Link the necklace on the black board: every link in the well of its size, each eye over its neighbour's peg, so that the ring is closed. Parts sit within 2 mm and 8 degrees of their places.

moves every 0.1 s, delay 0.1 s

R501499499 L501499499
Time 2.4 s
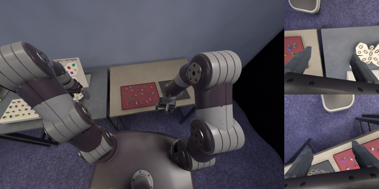C557 R535667328500600501400500506094e541547298 L398641337500600501400500506094e432541294

B502498500
B506492500
B511483501
B516475501
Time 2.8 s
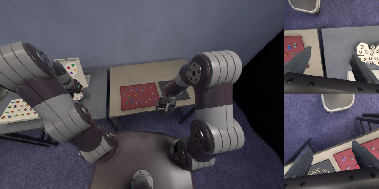C557 R536667328500600501400500506094e542547298 L399641338500600501400500506094e433541295

B522467501
B527460501
B531455501
B533451502
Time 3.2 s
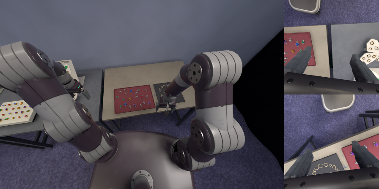C557 R536667328500600501400500507094e539547297 L399641338500600501400500506094e430541293

B535448502
B537444502
B538444502
B537445502
